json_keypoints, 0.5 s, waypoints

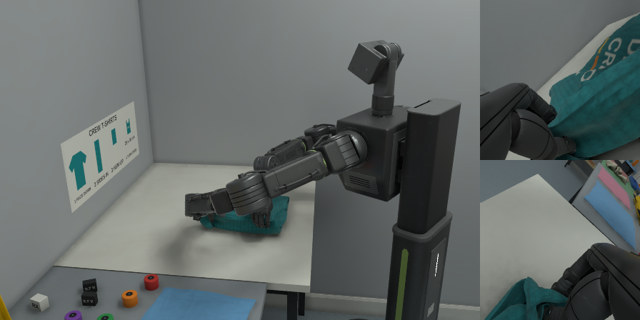R 304 255 39, 5 -9 -99, -49 87 -10, 3, tips 13 19 104, 17 34 103, 3 35 103, -11 38 102, -23 40 92. L 488 327 40, 23 -34 -91, -52 75 -41, 1, tips 13 -30 105, 17 -43 106, 3 -42 108, -11 -39 102, -24 -40 92. Base. Camera -593 1302 775, 65 -68 -34, -73 -69 -3
{"right": {"points": [298.2, 265.7, 158.8, 309.5, 245.0, 40.5, 298.3, 264.8, 38.2], "thumb": [12.7, 19.1, 104.0], "index": [17.2, 34.3, 102.5], "middle": [3.2, 34.8, 103.5], "ring": [-10.7, 38.2, 102.4], "little": [-22.7, 40.2, 91.9]}, "left": {"points": [460.3, 367.0, 149.5, 482.6, 334.5, 35.7, 493.4, 318.9, 44.2], "thumb": [12.5, -29.5, 105.2], "index": [17.5, -43.4, 105.8], "middle": [3.5, -42.3, 107.6], "ring": [-10.6, -39.5, 102.4], "little": [-23.6, -40.1, 92.0]}, "base": [0.0, 0.0, 0.000]}

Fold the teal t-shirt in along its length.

{"right": {"points": [299.0, 264.7, 159.4, 315.3, 235.6, 41.4, 290.5, 279.6, 38.0], "thumb": [12.7, 8.2, 105.0], "index": [19.2, 68.8, 106.7], "middle": [1.4, 71.1, 107.6], "ring": [-11.8, 71.8, 103.6], "little": [-24.0, 67.6, 94.1]}, "left": {"points": [461.5, 365.4, 150.7, 474.2, 348.0, 30.5, 498.3, 312.8, 46.7], "thumb": [12.6, -9.6, 105.1], "index": [18.2, -66.5, 106.8], "middle": [3.0, -70.6, 107.6], "ring": [-12.8, -70.2, 103.7], "little": [-25.8, -69.5, 93.2]}}
